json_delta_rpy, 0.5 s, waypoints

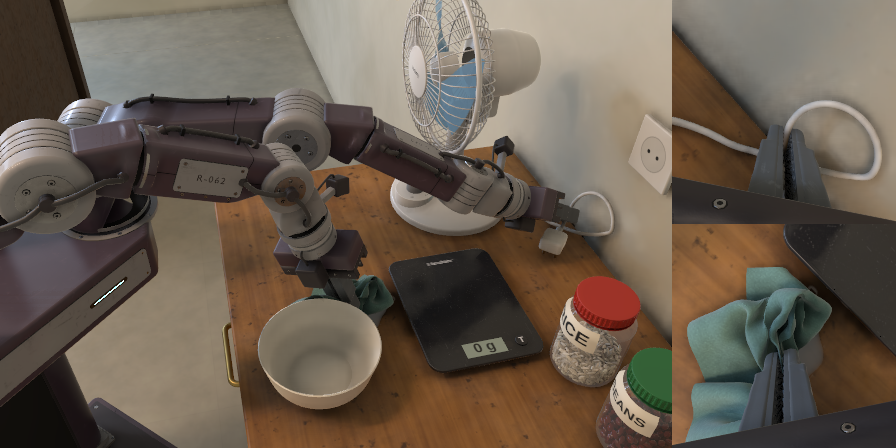R 415 295 29, 22 24 -94, 95 17 27, 4. L 631 656 39, 49 71 -50, 85 -29 43, 5. Camera 729 -243 711, -40 65 -65, 85 53 0

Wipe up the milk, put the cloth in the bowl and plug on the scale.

{"right": {"position": {"x": -3.2, "y": 8.8, "z": -10.8}, "rotation": {"roll": 1.1, "pitch": -1.5, "yaw": 4.0}, "grip": 0.05}, "left": {"position": {"x": -0.1, "y": -0.6, "z": 0.6}, "rotation": {"roll": 0.1, "pitch": -0.1, "yaw": 0.0}, "grip": 0.00}}
